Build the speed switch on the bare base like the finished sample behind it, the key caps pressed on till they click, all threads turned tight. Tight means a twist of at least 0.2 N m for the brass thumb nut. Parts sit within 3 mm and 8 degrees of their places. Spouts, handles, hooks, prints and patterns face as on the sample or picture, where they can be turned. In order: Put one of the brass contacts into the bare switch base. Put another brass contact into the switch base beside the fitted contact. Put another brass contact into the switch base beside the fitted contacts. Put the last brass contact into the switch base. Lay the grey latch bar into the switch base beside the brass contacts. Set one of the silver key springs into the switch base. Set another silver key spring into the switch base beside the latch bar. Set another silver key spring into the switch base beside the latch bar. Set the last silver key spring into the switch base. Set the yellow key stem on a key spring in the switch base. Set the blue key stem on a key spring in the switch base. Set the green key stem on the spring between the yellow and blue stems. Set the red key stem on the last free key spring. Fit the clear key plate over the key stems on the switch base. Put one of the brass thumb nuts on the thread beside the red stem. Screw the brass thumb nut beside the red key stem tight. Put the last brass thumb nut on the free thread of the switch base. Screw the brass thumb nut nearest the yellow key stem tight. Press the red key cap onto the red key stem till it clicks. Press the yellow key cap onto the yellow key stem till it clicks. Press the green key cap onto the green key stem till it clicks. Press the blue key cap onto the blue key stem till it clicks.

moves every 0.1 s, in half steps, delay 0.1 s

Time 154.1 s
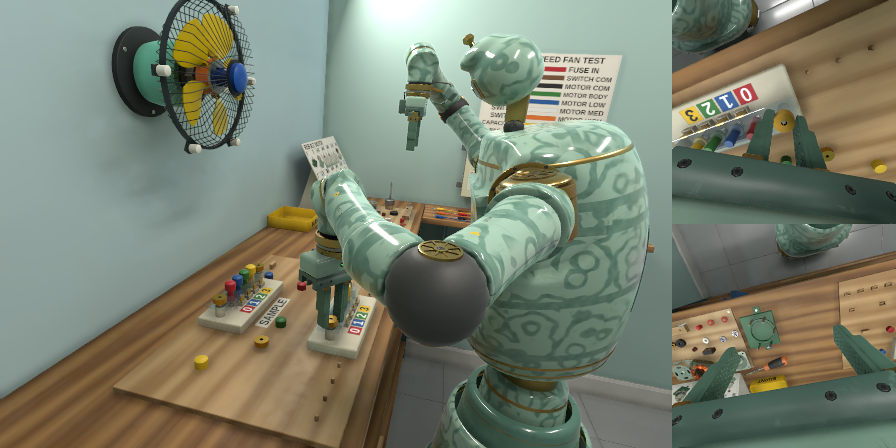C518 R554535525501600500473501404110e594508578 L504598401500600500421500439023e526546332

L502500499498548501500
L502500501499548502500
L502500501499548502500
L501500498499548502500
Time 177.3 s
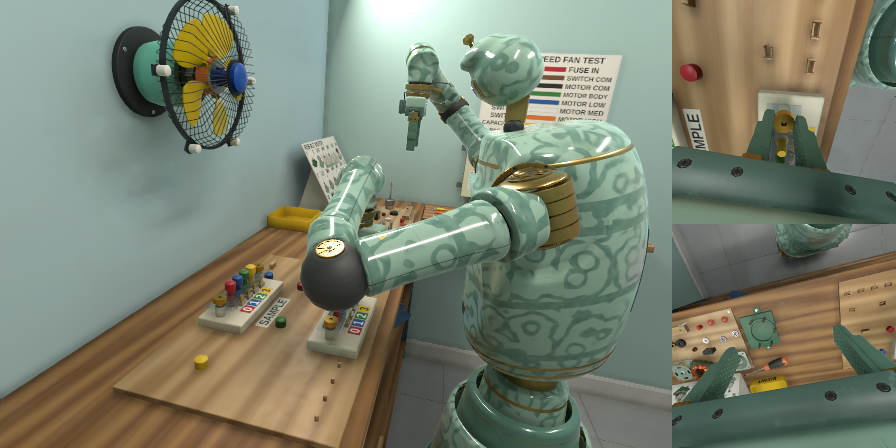C518 R554535525501600500473500404110e594508578 L515597440501600500589499454023e504561371

hold
hold
L502498499
L502498499500490500500
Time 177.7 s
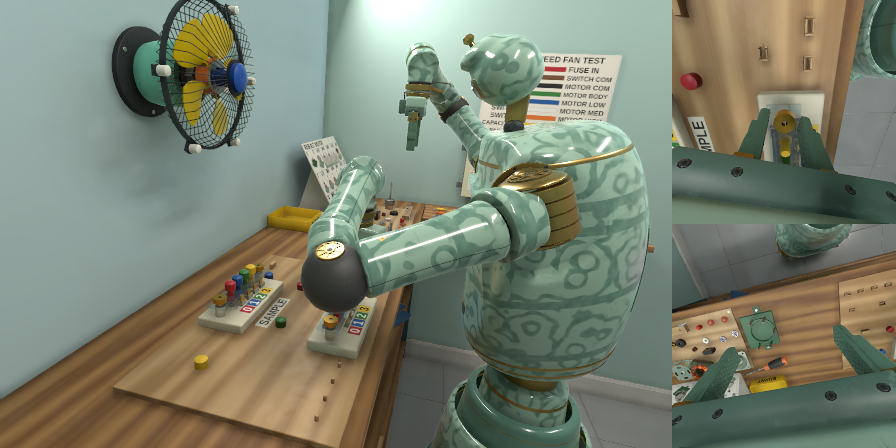C518 R554535525501600500473501404110e594508578 L515597440500600499587500450033e504561371

L500498500500450500500e497488497
L500498500502408501500
L502500501502390501500
L502500499501388498500
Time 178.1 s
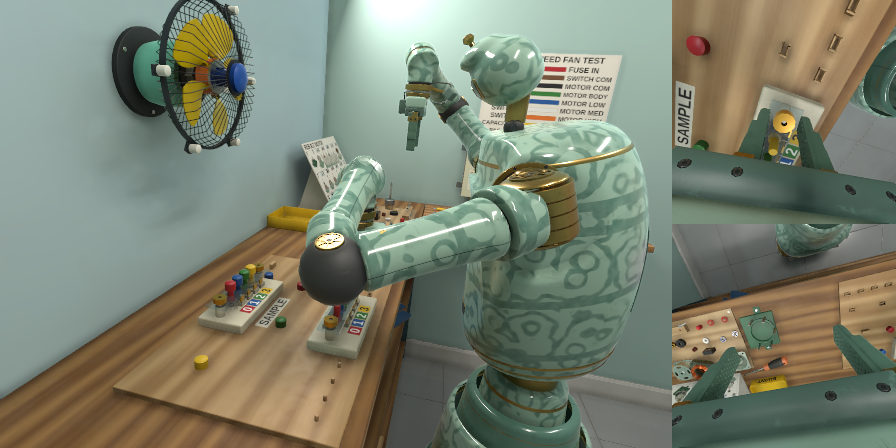C518 R554535525501600500473501404110e594508578 L515597440500600500600500496033e503558370

L500498500501388498500e495468494
L500498500502386501500
L500498500502386501500
L502498501500388500500
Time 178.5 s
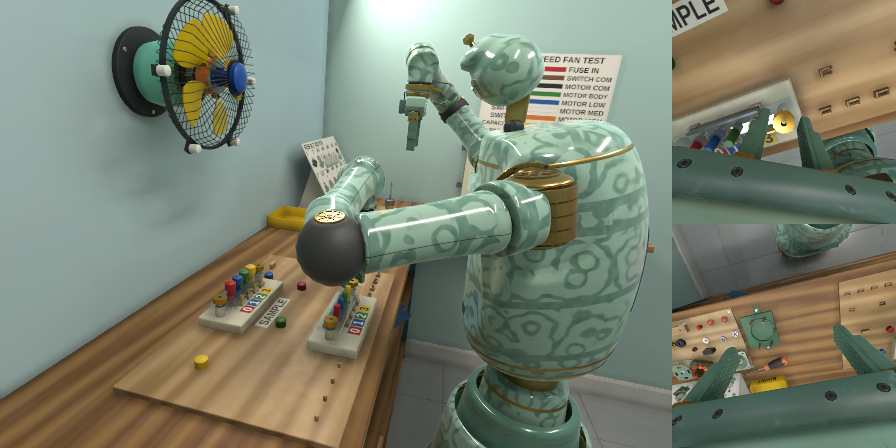C518 R554535525501600500473501404110e594508578 L515597440500600500567500574033e502550369

L502498501500388500500
L500498500502386501500e499472498
L501498498502386499500
L502500499501388498500
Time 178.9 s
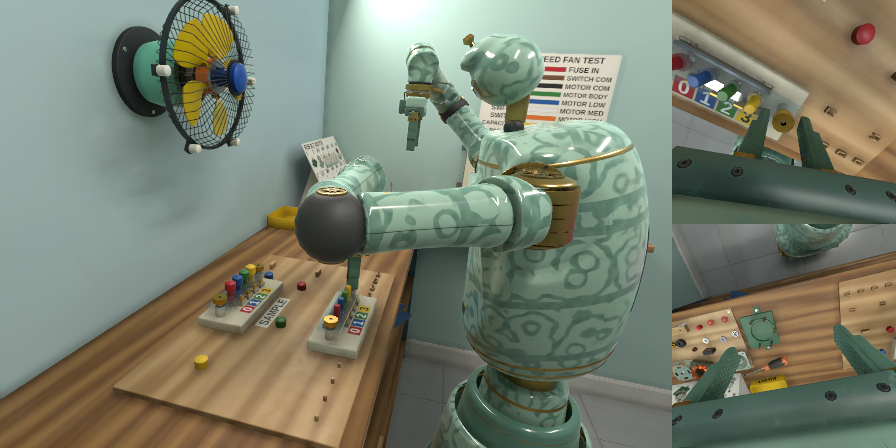C518 R554535525501600500473501404110e594508578 L515597440500600500487500599033e502543369

L502498501500388500500
L500498500500388500500
L500498500501386498500
L500498500502386499500
